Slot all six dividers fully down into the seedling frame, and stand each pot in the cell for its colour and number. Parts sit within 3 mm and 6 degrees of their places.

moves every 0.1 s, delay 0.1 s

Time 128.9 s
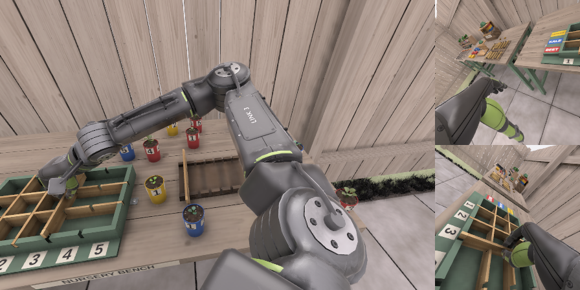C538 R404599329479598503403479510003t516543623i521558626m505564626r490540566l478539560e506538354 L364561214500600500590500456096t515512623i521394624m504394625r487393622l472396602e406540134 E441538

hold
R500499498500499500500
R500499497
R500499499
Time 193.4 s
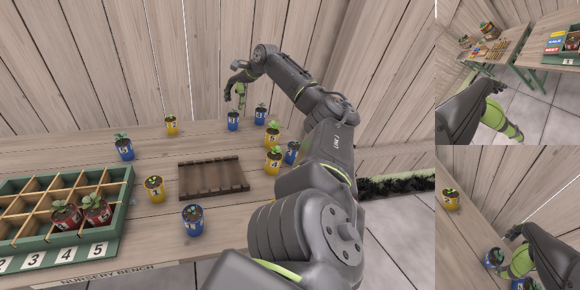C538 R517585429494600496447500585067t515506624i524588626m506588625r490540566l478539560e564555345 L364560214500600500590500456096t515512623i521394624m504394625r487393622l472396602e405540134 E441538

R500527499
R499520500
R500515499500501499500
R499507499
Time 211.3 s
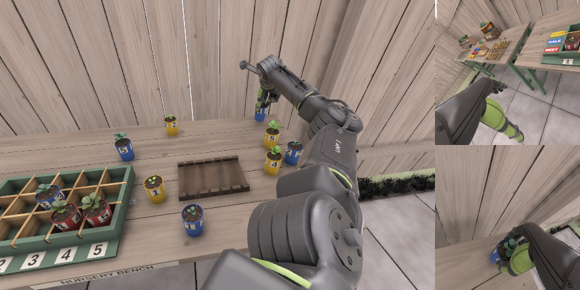C538 R547591439488599508559500581045t517517625i521577626m503576626r490540566l478539560e565558344 L364560214500600500590500456096t515512623i521394624m504394625r487393622l472396602e405540134 E441538

R465470483500490499500
R455483478500487499500
R451494476500486500500
R451499476499486500500
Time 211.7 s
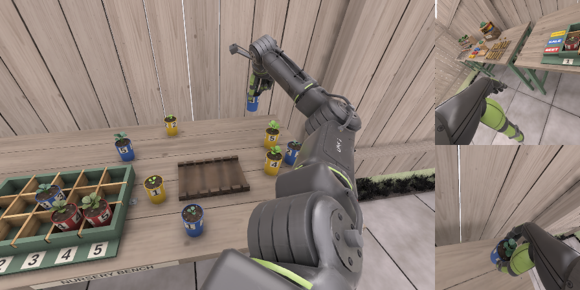C538 R536578434488599508550499587045t517517625i521577626m503576626r490540566l478539560e564556345 L364560214500600500590500456096t515512623i521394624m504394625r487393622l472396602e405540134 E441538

R451499476499485500500
R450498476500485500500
R450498475500485501500
R451498474500486500500
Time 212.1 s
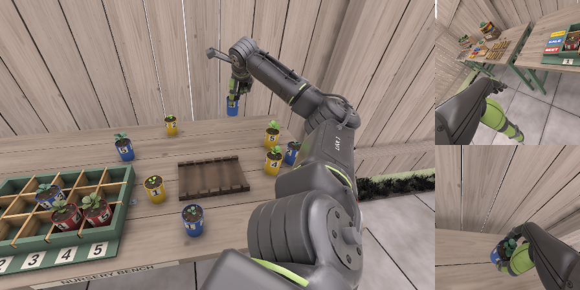C538 R512578423487599504527499596045t517517625i521577626m503576626r490540566l478539560e563555345 L364560214500600500590500456096t515512623i521394624m504394625r487393622l472396602e405540134 E441538

R452499473500486500500
R453499472500485500500
R454498471499485501500
R455498469500486501500
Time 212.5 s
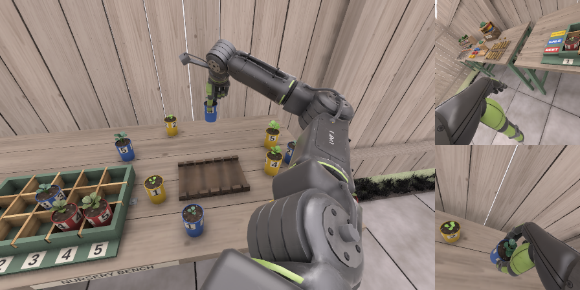C538 R491578411487599501506499600045t517517625i521577626m503576626r490540566l478539560e560552348 L364560214500600500590500456096t515512623i521394624m504394625r487393622l472396602e406540134 E441538

R456498468500486500500e486487505
R457498466500486500500e485485505
R458498465500486500500e484485505
R460499464500486500500
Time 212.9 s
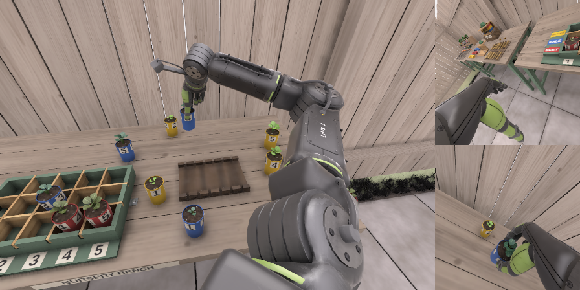C538 R474578400487599499487500599045t517517625i521577626m503576626r490540566l478539560e554547350 L364561214500600500590500456096t515512623i521394624m504394625r487393622l472396602e406540134 E441538

R460498463500485500500
R461499461499485500500
R462499460499486501500
R464499460500486501500e476486503
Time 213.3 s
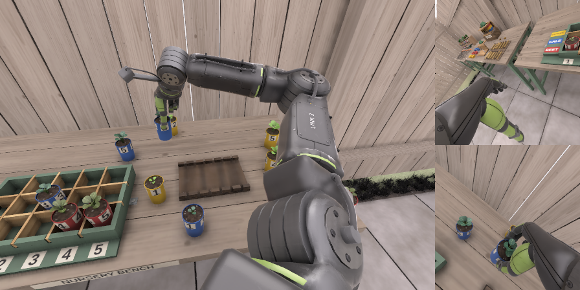C538 R454578382488599495463500593045t517517625i521577626m503576626r490540566l478539560e545541353 L364560214500600500590500456096t515512623i521394624m504394625r487393622l472396602e406540134 E441538

R464498459500485500500e476484502
R465498458500486500500e473484501
R466499458500486500500e472488501
R466499458500486500500e470489500
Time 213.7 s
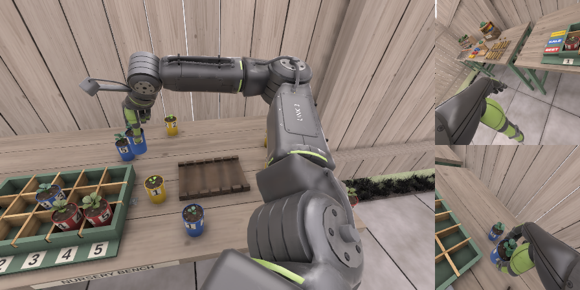C538 R440578366489599493446500584045t517517625i521577626m503576626r490540566l478539560e534534354 L364560214500600500590500456096t515512623i521394624m504394625r487393622l472396602e406540134 E441538

R466498458500485501500e468488498
R466499458500485501500e467487496
R467499458500486500500
R469502461500489500500
